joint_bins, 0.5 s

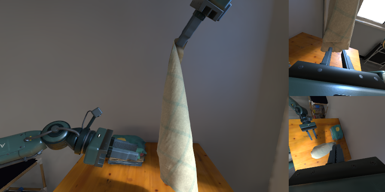R joints 148 23 -98 55 -52 90 -47, 476 -104 1356, 51 43 -74, 85 -13 51, 2. L joints 98 55 -90 113 -36 33 -50, 442 32 1040, 11 -94 -31, -99 -12 1, 30. Torso joints 279. Base. Head 0 10. Camera 122 0 1264, 98 0 -18, 0 -100 0

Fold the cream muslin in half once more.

128 128 128 128 128 128 128 7 99 145 142 133 142 126 98 69 128 128 128 128 128 128
